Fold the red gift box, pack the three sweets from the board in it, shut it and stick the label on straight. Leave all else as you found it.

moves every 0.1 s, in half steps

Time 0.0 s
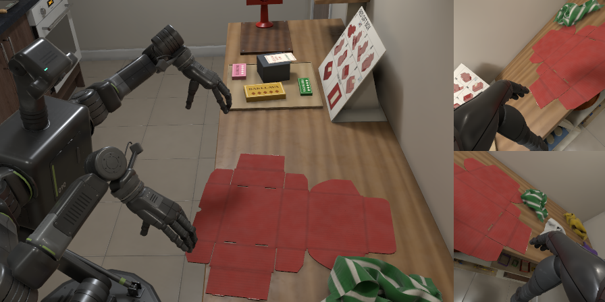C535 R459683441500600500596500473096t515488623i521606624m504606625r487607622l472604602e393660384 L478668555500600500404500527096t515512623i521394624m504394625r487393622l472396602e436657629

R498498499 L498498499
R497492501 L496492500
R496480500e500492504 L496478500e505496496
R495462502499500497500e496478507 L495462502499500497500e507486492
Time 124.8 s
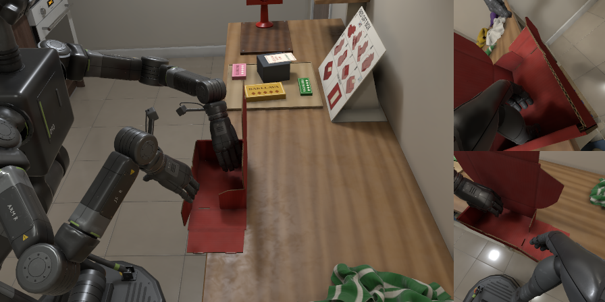C535 R454682485468581549593537500096t515488623i521606624m504606625r488607622l472604602e401673409 L490709541520597511490491599038t515480624i521427625m503427626r488426622l472424609e430666617

R457518488539550521500 L499522502
R456520490538552523500 L497522501
R459528491536548522500 L497526505i500498501
R473554499527536517500 L499526506i501497501
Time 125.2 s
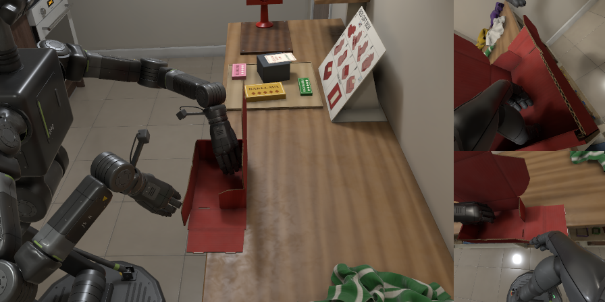C535 R446685483481560578583552480096t515488623i521606624m504606625r488607622l472604602e381674401 L490711540521597509490493599037t515480624i520430624m503427626r488426622l472424609e430668617

R490574506518524510500 L498526508i501495502
R502556505 Li502493502
R503524504 Li502492503
R504502502500500500500 Li502491503
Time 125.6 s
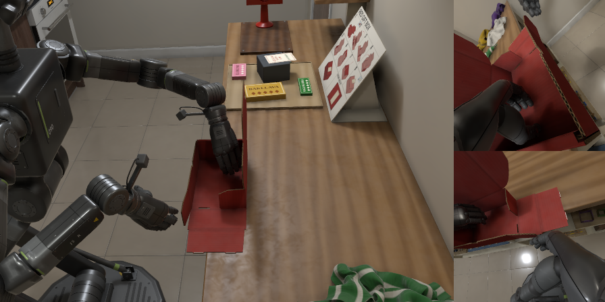C535 R445696484487553584578557476096t515488623i521606624m504606625r488607622l472604602e373677401 L490711540521597508489494599036t515480624i520431624m503427626r488426622l472424609e429668617

Li502490503
Li502489502
R513502505 Li502488502
R533508511497500501500 L498528508i502488502
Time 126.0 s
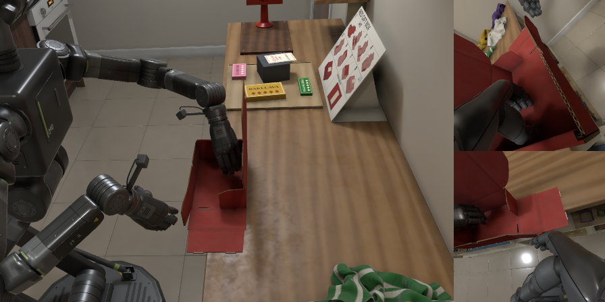C535 R445696484487553584578558476096t515488623i521606624m504606625r488607622l472604602e373678401 L490711540521597508489494599037t515480624i521430625m503427626r488426622l472424609e429668617

R544508510493492501500 Li502487502
R545504506488480498500 Li503487502
R538498500482472495500 Li503486502
R536498501481470494500 Li503485502
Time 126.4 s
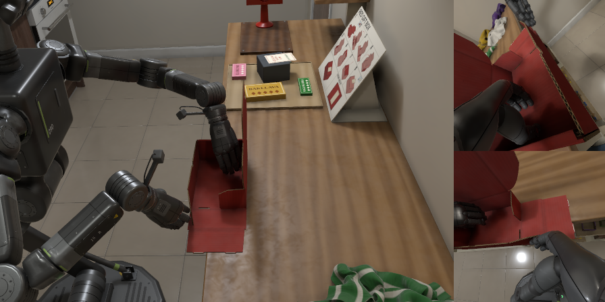C535 R452697485480557579581556480096t515488623i521605624m504606625r488607622l472604602e384680405 L490711540521597508489494599037t515480624i521430625m503427626r488426622l472424609e429668617

R534498505481468494500
R534498509481468494500i501501500 Li502484502
R530498512481468492500 L497530505
R528498515482470490500i502502500 Li502483502
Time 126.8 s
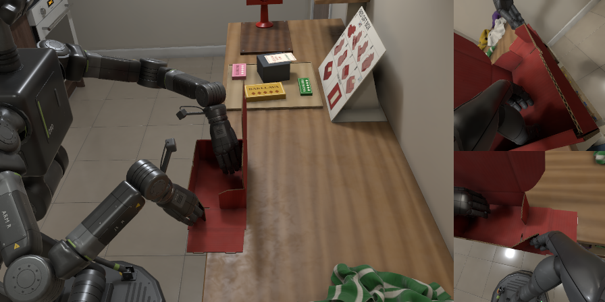C535 R458697486465570563587549493096t515488623i520605625m504606625r488607622l472604602e396680410 L491711540521597508489494599037t515480624i521429625m503427626r488426622l472424609e429668617

R523500520482470490500 Li502482502
R522500523482470490500
R520500529482468490500 Li502481501
R518500537483468489500i502501500
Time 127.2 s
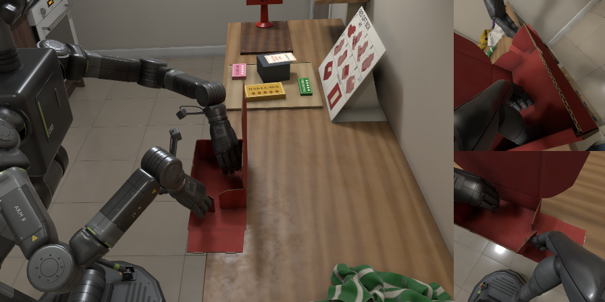C535 R462697489458579545590544506096t515488623i521606624m504606625r488607622l472604602e406679416 L490711540521597508489494599037t515480624i521429625m503427626r488426622l472424609e429668617

R511502547487470486500 Li503481501
R499504552488470484500 Li503481501
R484506550488470484500 Li503480501
R471504546486468483500
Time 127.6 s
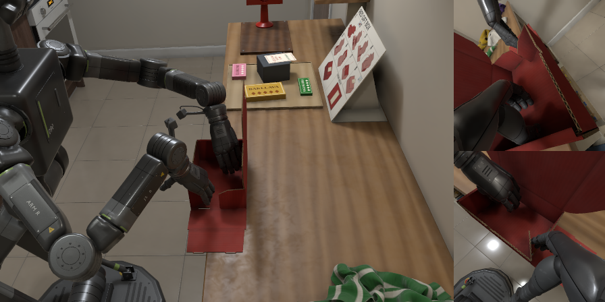C535 R462698498459587528591536522096t515488623i522607624m504606625r488607622l472604602e413679423 L491711540521597508489494599038t515480624i521428625m503427626r488426622l472424609e429668617

R469504531491474488500
R482502516i500499500 Lt501501500i502479501
R507488495500500500500
R530464478500510500500 Li502479501
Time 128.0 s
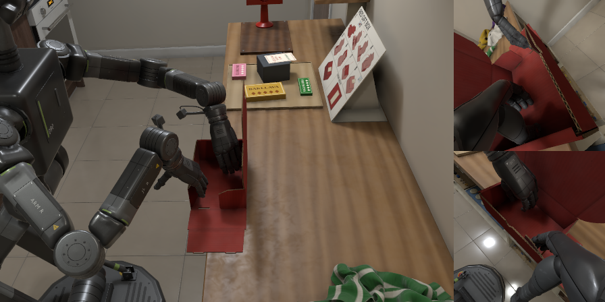C535 R458699502461590520590532531096t515488623i522607624m504606625r488607622l472604602e414679425 L491711540521597508489494599038t515480624i521428625m503427626r488426622l472424609e429668617

R541440466503516499500 Li502478501
R537426461506520501500i500499500 Lt500501501
R523438469505516503500
R510468485i499500501
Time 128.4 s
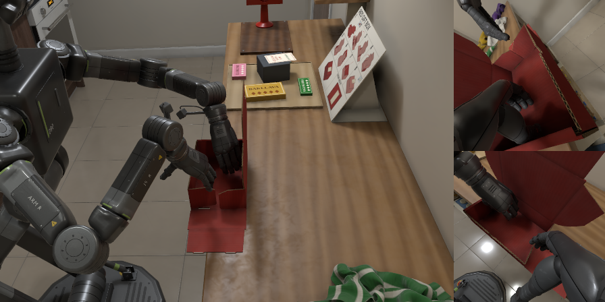C535 R465686495464589527593532520096t515488623i522605624m504606625r488607622l472604602e417673423 L490711540521597508490494599039t515481625i521428625m503427626r488426622l472424609e429668617

R505492496 Li502478501
hold
Li502478501
Lt500499499
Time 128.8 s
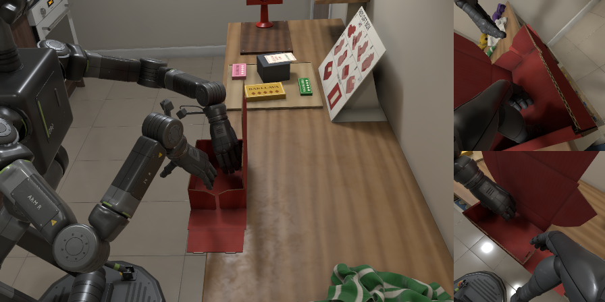C535 R465684495464589527593532520096t515488623i521606624m504606625r488607622l472604602e417672423 L490711541521597508489494599039t515481625i521427625m503427626r488426622l472424609e429668617

hold
R504502500 Li502478501
R507502499 Li502477501
R507502499 Lt499502500
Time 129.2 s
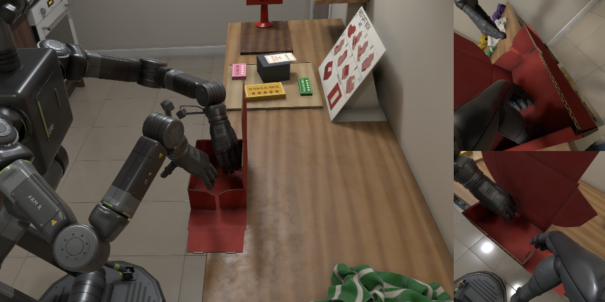C535 R465685495464589527593532520096t515488623i521606624m504606625r488607622l472604602e418672423 L490711541521597508490494599037t515479624i521428626m503427626r488426622l472424609e429668617

Li503476500
hold
Lt499503500
R504502497502502501500t500501500i500495501m500499500r500499500l500499501 Li503475500
R500504475512516502500t500507502i500488502m500493500r500493500l500495503
R494508444528532504500t500512501i500484501m500488500r500488500l500492504
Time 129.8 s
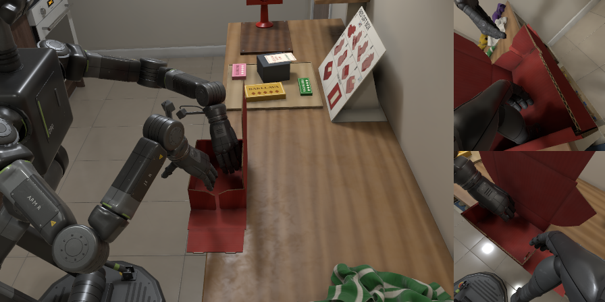C535 R465685494464588531593532517096t515490624i521600625m504604625r488605622l472602603e416673421 L490711540521597508489494599037t515480624i521428626m503427626r488426622l472424609e429668617

R489510424538544505500t500515501i500487500m500488500r500489500l500492504 Lt499503500
R488512418541546504500i500489500m500488500r500489500l500491504 Li503474499
R489516419541546504500t500510500i500489500m500488500r500489500l500492503
R488520421541544504500t500511500i500495500m500488500r500489500l500489502
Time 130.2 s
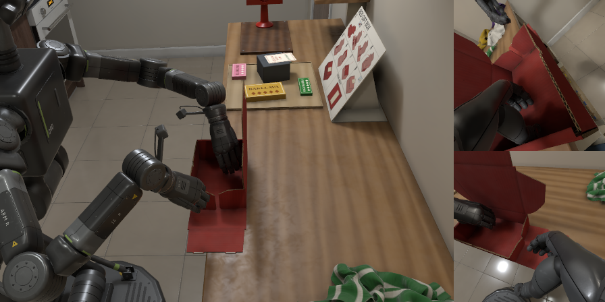C535 R463687479477574563595532497066t515505625i521584626m504588625r488590622l472591608e393676407 L490711540521597508489494599039t515481624i521427625m503427626r488426622l472424609e429668617

R490526422541540504500i500496500m500495500r500490500l500494501 Li503474500
R492534423540534501500t500503500i500498500m500495500r500495500l500496500 Li503473500
R492540423538528500500t500502500r500497500l500497500e394508486
R493542425535526499500t500504500i500497500 Lt500501500
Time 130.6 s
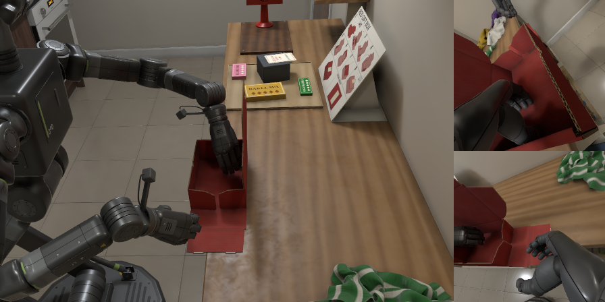C535 R461692464495553585592536483052t515513625i521580625m504580626r488581622l473584609e370676400 L490711540521597509489493599039t515481624i521427625m503427626r488426622l472424609e429668617

R493544425535526499500t500499500i500499500l500500499
R494544426535526499500t500503500i500498500m500498500l500499500
R496532448525520500500t500500499i500501500m500499500
R501514478t500501500
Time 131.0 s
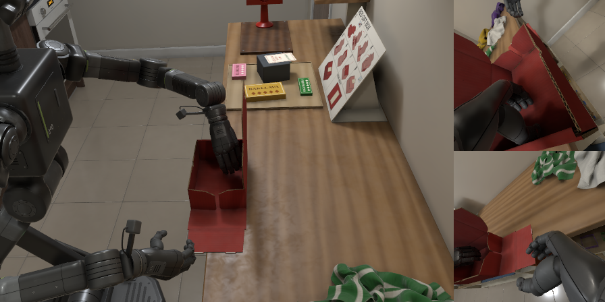C535 R460698451510534594589539477049t515515625i521578625m504579626r488580622l473582609e355683404 L490711540521597509489493599039t515481624i521427625m503427626r488426622l472424609e429668617

Rm500501500
hold
Li503474500
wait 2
R503500504
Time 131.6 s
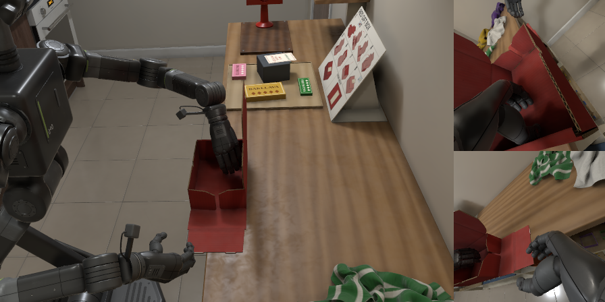C535 R460699450511532594589540476049t515515625i521579625m504579626r488580622l473581609e355683404 L490711540521597509489493599039t515481624i521427625m503427626r488426622l472424609e429668617

Lt501501500
Li502475500
Li502475501
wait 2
R502534501508506498500 Lt500500501i503475500
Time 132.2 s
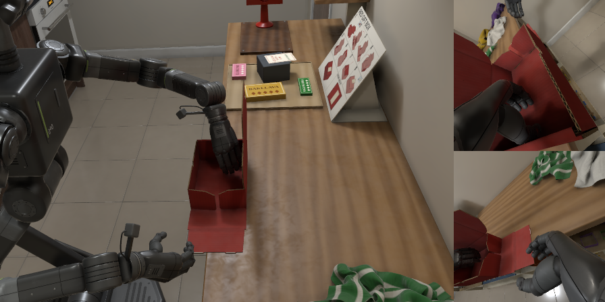C535 R460699450511532594589540476049t515515625i521579625m504579626r488580622l473581609e355683404 L490711540521597508489494599038t515480624i521427625m503427626r488426622l472424609e429668617

R499566502515510494500 L499530502
R495588504520514493500
R497580510517512493500 Li503475500
R502564530514510496500 Lt500500499
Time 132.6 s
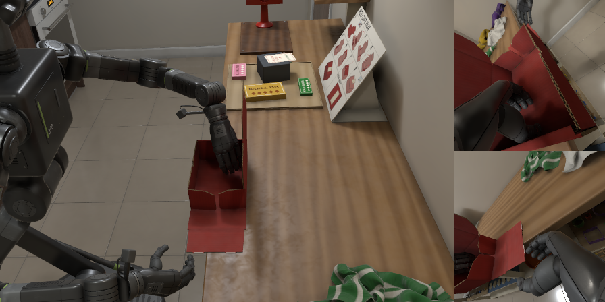C535 R459713451520520596588538473049t515515625i521579625m504579626r488580622l473581609e350695415 L490711541521597508489494599039t515481625i521426625m503427626r488426622l472424609e429668617

R507542554508506498500
R511520572
R513506573498500499500
R511478551486496497500 Lt499502500
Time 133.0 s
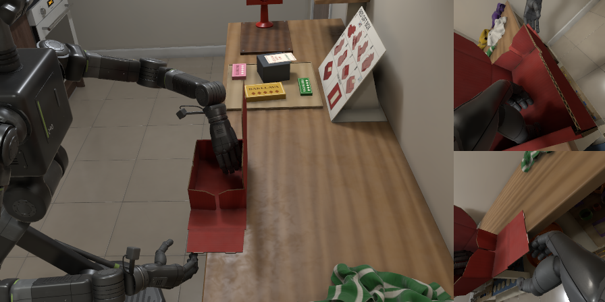C535 R460718464523517596588538473049t515515625i521579625m504579626r488580622l473581609e350700421 L490711541521597508489494599037t516479624i521427625m503427626r488426622l472424609e429668617

R510454524473490492500 Li503474500
R508440507465486490500 Lt499503500
R508442507463486489500
R507444513464486487500 Lt499503500
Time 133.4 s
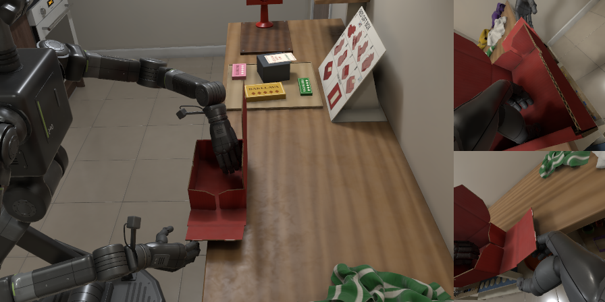C535 R461709467517536592593526473049t515515625i521579625m504579626r488580622l473581609e354694413 L490711541521597508489494599038t515479624i521427625m503427626r488426622l472424609e429668617

R507448517463488484500
R507452524465488481500
R508456527469490478500 Lt499503500
R506458531469490477500i501500500 Li503473499
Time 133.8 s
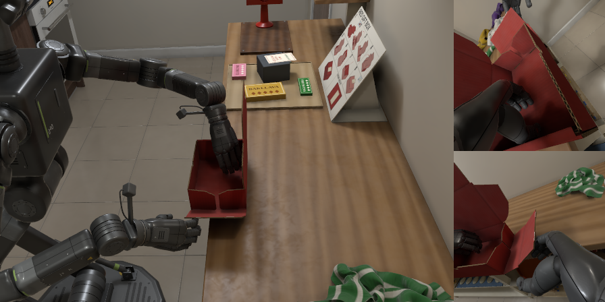C535 R462700471516555582597508476049t515515625i520579625m504579626r488580622l473581609e360690409 L490711541521597508489494599038t515480624i521427625m503427626r488426622l472424609e429668617

R507460533470490475500
R508466536473490474500 Li503472499
R508474541477488471500
R507482545479488475500
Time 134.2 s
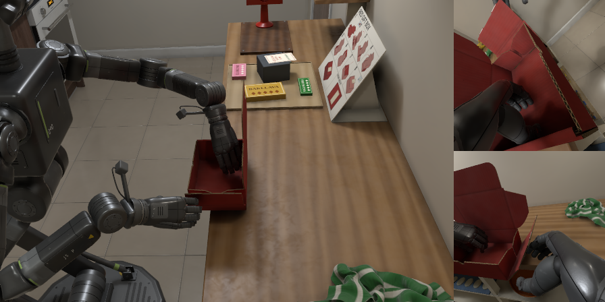C535 R463693478522567571598485484049t515515625i521579625m504579626r488580622l473581609e364691410 L490711541521597509489493599039t515481624i521427625m503427626r488426622l472424609e429668617

R508484548481486481500
R510484549482482488500
R514486546483480493500
R518486537479474500500
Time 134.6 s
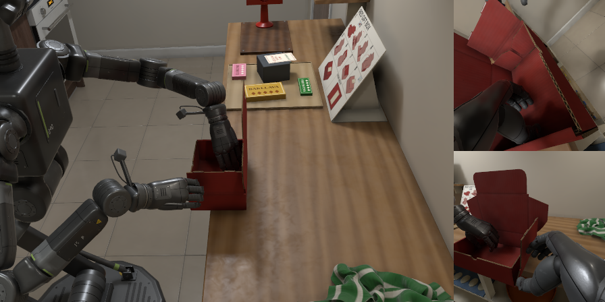C535 R464690487522573564596474498049t515515625i521579625m504579626r488580622l473581609e373692412 L490711541521597509489493599039t515481624i521427625m503427626r488426622l472424609e430668617

R524486527476466507500
R527484517472462510500 Li502473500
R527486517473462508500
R526488519473462504500
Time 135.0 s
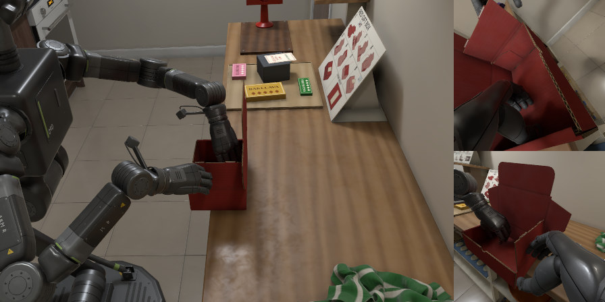C535 R467688491505584554595480522049t515515625i521578625m504579626r488580622l473581609e391684411 L490711541521597509489493599039t515481624i521427625m503427626r488426622l472424609e429668617

R528494520476460498500
R528498520475460496500i501503500
R530500521474460493500i501505501
R530502521475460491500i501507501 Lt500502500
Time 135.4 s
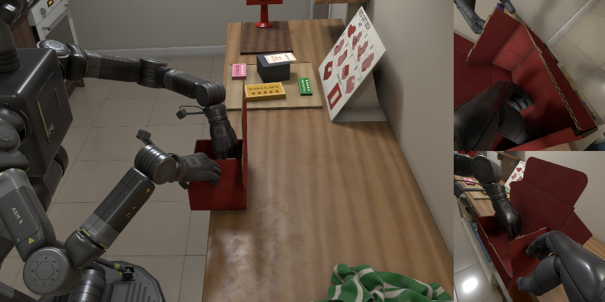C535 R472687494493593536583486554047t515515625i521575625m504579626r488580622l473581609e405679416 L490711541521597509489494599039t515481624i521427625m503427626r488426622l472424609e429668617

R528504520477460492500 Li503473500
R529508518479460489500i500507500
R528512515481460485500i500507500 Lt500501500
R527518513482460483500
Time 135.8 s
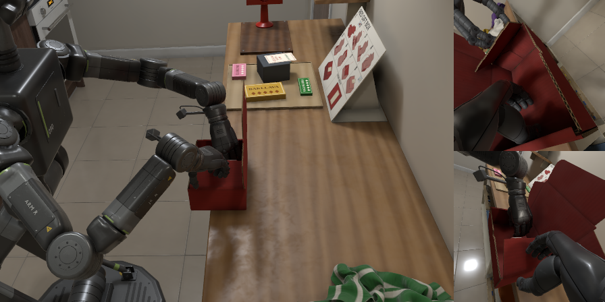C535 R477688497493598519563489577049t515515625i522579625m504579626r488580622l473581609e414676422 L490711541521597509489494599039t515480624i521427625m503427626r488426622l472424609e429668617

R527522510483458482500
R527522508484458480500
R527522508485460478500i499503500
R526528507487464474500i499502500 Li503473499
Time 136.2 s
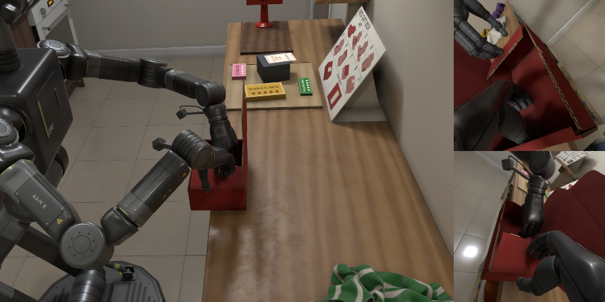C535 R482692499503600507537492593051t515515625i522582625m504579626r488580622l473581609e420674427 L490711541521597509489493599038t515480624i521427625m503427626r488426622l472424609e429668617

R528534504487466470500i499501500
R529538502489470466500i499499500 Lt499502499
R529538502491472463500i500497500
R529538502492480459500i500496500 Lt499503500
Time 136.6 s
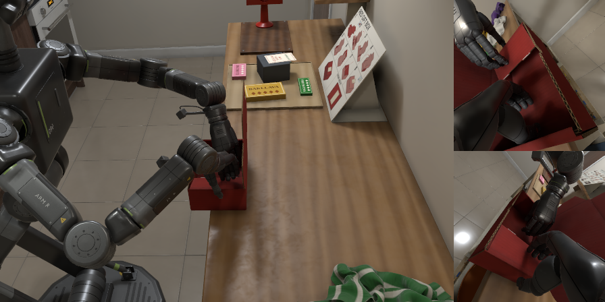C535 R488698499525597502514494599051t515515625i520582625m504579625r488580622l473581609e419676428 L490711541521597509489493599037t515479624i521427625m503427626r488426622l472424609e430668617

R529534502492486459500 Lt499504500i503473500
R521522500496492473500i500496500 Li503473500
R512510500
Ri501496500 Li503474500
